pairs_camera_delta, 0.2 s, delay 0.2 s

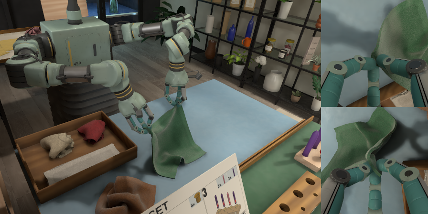R -52 73 882, 40 75 53, -91 28 30, 2, tips 0 -8 148, 12 4 149, -5 4 149. L 67 -16 1031, 2 88 48, 60 37 -71, 2, tips 0 12 145, 4 -4 142, -7 -6 144. Base. Camera 712, 6 -84 -54

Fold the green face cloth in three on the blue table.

R: position x=-19 y=-37 z=-8 rotation rx=+7.8 ry=+14.1 rz=+9.4 grip=+17 thumb thumb_x=+0 thumb_y=+21 thumb_z=-12 index index_x=-27 index_y=-13 index_z=-18 middle middle_x=+24 middle_y=-15 middle_z=-19 | L: position x=-7 y=-32 z=-14 rotation rx=-2.1 ry=+0.7 rz=-2.1 grip=-2 thumb thumb_x=+0 thumb_y=-13 thumb_z=-7 index index_x=-9 index_y=+7 index_z=-7 middle middle_x=+15 middle_y=+10 middle_z=-10 | base forward=+0 left=+0 turn_left=+0.0
